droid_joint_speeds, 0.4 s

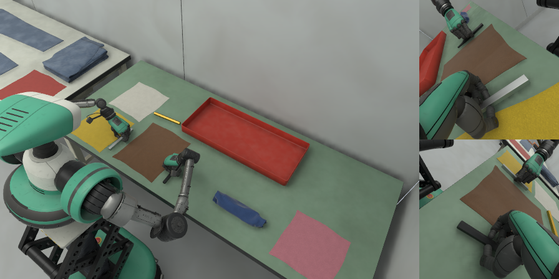R joints 32 44 -33 97 83 -79 -66, 440 -174 -1, 1 0 -100, -5 100 0, 4, tips 18 32 107, 18 59 108, 6 44 75, -10 41 66, -22 39 60. L joints 55 57 -67 95 104 -59 -66, 449 173 -2, 0 -4 -100, -2 100 -4, 5, tips 17 -30 106, 18 -59 108, 6 -43 74, -10 -40 66, -21 -39 60. Torso joints 252. Base. Camera -198 -805 1274, 55 36 -76, 58 -82 3

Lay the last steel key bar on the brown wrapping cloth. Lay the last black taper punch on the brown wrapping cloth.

[0.00, 0.00, 0.00, 0.00, 0.00, 0.00, 0.00, 1.00, 0.001, 0.005, -0.004, 0.001, -0.003, -0.004, -0.001, 0.000, -0.010, 0.000, 0.000, -0.010, 0.001, 0.003, -0.009, 0.00, 0.00, 0.00, 0.00, 0.00, 0.00, 0.00, 1.00, 0.002, -0.022, -0.009, 0.006, 0.019, -0.013, 0.000, 0.000, -0.013, 0.002, 0.000, -0.012, 0.001, -0.003, -0.011, 0.000, 0.000, 0.000, 0.000]
